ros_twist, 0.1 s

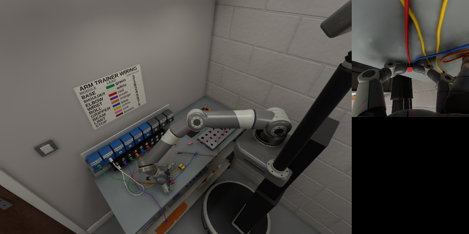R 375 436 6, -28 -42 -87, 74 -67 8, 12, tips 0 -20 156, 30 125 157, 0 15 161, -30 125 156. Base. Camera -53 759 1084, 56 -49 -67, -68 -74 -2

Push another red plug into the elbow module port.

twist: {linear: {x: 0.000, y: 0.000, z: 0.000}, angular: {x: 0.00, y: 0.00, z: 0.00}}
gripper: {position: 0.000}
thumb: {thumb_x: 0.000, thumb_y: 0.000, thumb_z: 0.000}
index: {index_x: 0.000, index_y: 0.000, index_z: 0.000}
middle: {middle_x: 0.000, middle_y: -0.013, middle_z: 0.000}
ring: {ring_x: 0.000, ring_y: 0.000, ring_z: 0.000}
cmd_vel: {linear: {x: 0.000, y: 0.000}, angular: {z: 0.00}}
